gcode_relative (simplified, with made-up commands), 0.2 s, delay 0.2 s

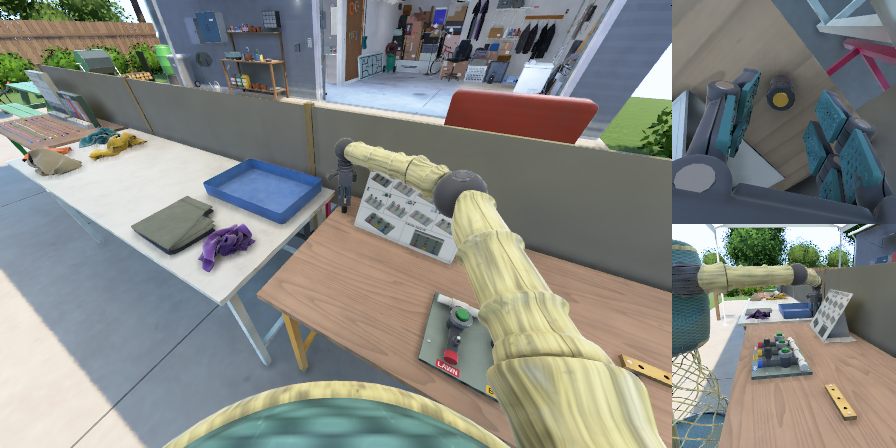R 990 -46 75, 0 0 -100, 100 4 0, 51. Base. Head 0 41. Camera 135 -1 661, 76 -1 -65, -1 -100 0

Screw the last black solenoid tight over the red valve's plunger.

G91 G1 X-2.0 Y-1.1 Z-12.7
